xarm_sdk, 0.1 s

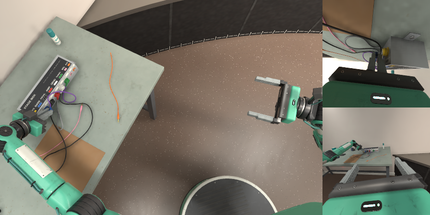R 509 -67 246, 56 82 -7, 83 -56 5, 110. L 744 660 44, 54 -47 -70, 69 73 4, 6. Camera 340 288 959, 30 -8 -95, -29 -96 -1
right.set_servo_cartesian([509.2, -67.2, 246.3, 147.8, -85.1, 88.0])
right.set_gripper_position(850)
left.set_servo_cartesian([743.7, 660.2, 44.1, 176.8, 45.3, 134.3])
left.set_gripper_position(50)

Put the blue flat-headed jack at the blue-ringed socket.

right.set_servo_cartesian([509.6, -66.8, 246.2, 147.1, -85.1, 88.6])
left.set_servo_cartesian([743.8, 660.4, 43.7, 177.0, 45.3, 134.4])
left.set_gripper_position(166)
